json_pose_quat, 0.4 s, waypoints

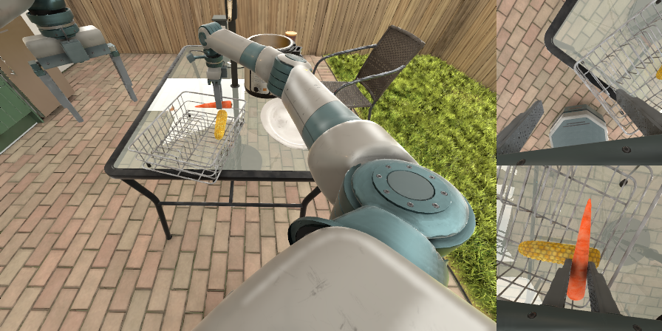R 752 -500 124, 0 0 -100, 71 -70 0, 27. L 706 -106 307, 0 0 -100, 0 -100 0, 128. Camera 113 -57 596, 47 -46 -76, -69 -72 0
{"right": {"position": [0.752, -0.500, 0.124], "rotation": [0.000, -0.923, -0.385, -0.001], "gripper": 0.027}, "left": {"position": [0.706, -0.106, 0.307], "rotation": [0.001, -1.000, -0.001, 0.001], "gripper": 0.128}}

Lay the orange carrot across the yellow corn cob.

{"right": {"position": [0.753, -0.499, 0.090], "rotation": [0.000, -0.923, -0.386, -0.002], "gripper": 0.016}, "left": {"rotation": [0.001, -1.000, 0.000, 0.000]}}
